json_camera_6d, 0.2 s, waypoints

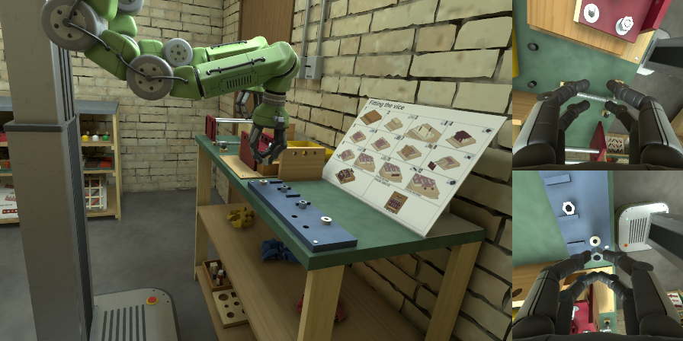R 20 -39 860, -16 90 41, -96 -4 -28, 12, tips 18 -14 146, 18 13 146, -18 5 146, -18 -6 145. L -30 -217 1233, -16 96 22, -79 1 -62, 24, tips 18 20 147, 18 -20 147, -18 -20 147, -18 20 146. Base. Camera 1153, 8 -95 -29
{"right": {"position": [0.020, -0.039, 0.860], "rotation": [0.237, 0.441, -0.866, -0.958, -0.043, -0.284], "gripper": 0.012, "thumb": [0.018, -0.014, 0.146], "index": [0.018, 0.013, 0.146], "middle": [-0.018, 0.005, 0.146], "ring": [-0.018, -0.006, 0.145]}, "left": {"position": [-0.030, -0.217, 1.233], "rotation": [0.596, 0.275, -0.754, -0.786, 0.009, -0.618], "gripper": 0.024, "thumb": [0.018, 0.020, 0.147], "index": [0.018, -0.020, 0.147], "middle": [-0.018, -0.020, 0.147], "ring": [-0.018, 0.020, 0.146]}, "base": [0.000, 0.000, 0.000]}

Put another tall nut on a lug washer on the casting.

{"right": {"position": [0.034, -0.073, 0.902], "rotation": [-0.329, 0.351, -0.877, -0.943, -0.167, 0.287], "gripper": 0.000, "thumb": [0.018, -0.003, 0.142], "index": [0.018, -0.004, 0.139], "middle": [-0.018, -0.010, 0.139], "ring": [-0.018, 0.008, 0.138]}, "left": {"position": [-0.024, -0.183, 1.151], "rotation": [0.866, 0.272, -0.420, -0.447, 0.042, -0.893], "gripper": 0.023, "thumb": [0.018, 0.020, 0.147], "index": [0.018, -0.020, 0.147], "middle": [-0.018, -0.020, 0.147], "ring": [-0.018, 0.020, 0.147]}, "base": [0.000, -0.001, 0.000]}
